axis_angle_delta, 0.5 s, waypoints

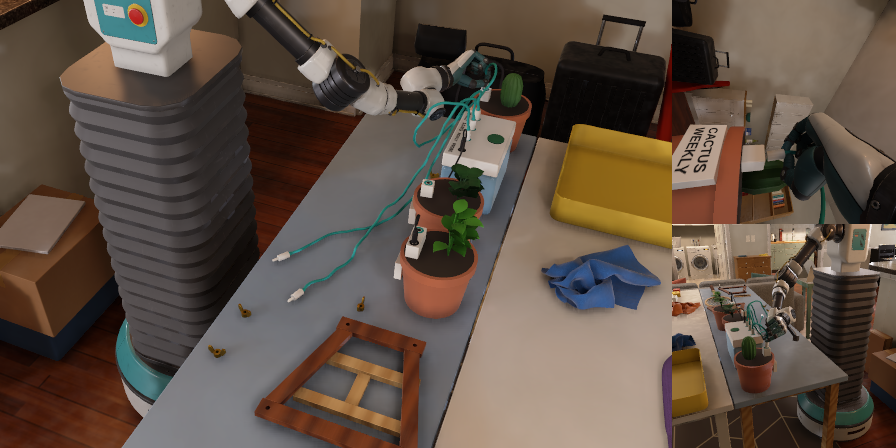R 446 -663 986, 30 -90 -31, 88 14 45, 0, tips 11 41 102, 19 54 108, 6 45 63, -10 43 56, -22 42 51. Base. Camera -1250 -876 1844, 73 27 -63, 37 -93 2

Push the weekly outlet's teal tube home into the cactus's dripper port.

position: 0.1 0.4 0.2; rotation: -0.10 0.99 0.01 13.1; thumb: 0.9 1.3 -0.8; index: 0.3 -1.8 -1.3; middle: 0.0 0.0 0.0; ring: 0.0 0.0 0.0; little: 0.0 0.0 0.0
base: 0.0 0.0 0.0
